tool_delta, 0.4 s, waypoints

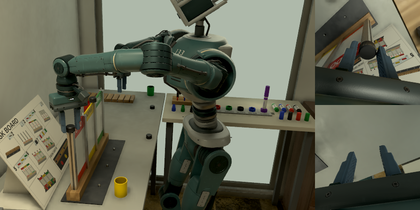R -172 577 1660, 0 100 0, 34 0 94, 44. L -272 479 976, 0 100 0, -81 0 -58, 36. Base. Camera 763, 1 37 93, 100 -3 0

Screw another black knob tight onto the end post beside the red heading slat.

R500500500 L500500500500500564489 B500500500
